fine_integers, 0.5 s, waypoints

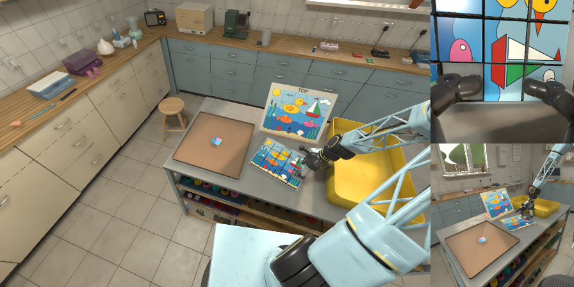R 571 -178 19, 20 20 -96, 87 -49 8, 47, tips 0 -36 159, 30 119 162, 0 35 161, -30 119 162. Base. Camera 15 213 844, 62 8 -78, 14 -99 0
57110,-17830,1925,-26136,-15491,-4330,4694,0,-3563,15871,3034,11925,16188,0,3461,16112,-3034,11915,16188,0,0,0

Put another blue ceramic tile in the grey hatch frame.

57196,-17642,3174,-26137,-15488,-4327,4960,0,-3706,15914,3034,12388,15782,0,3625,16165,-3034,12351,15808,-3,-3,2
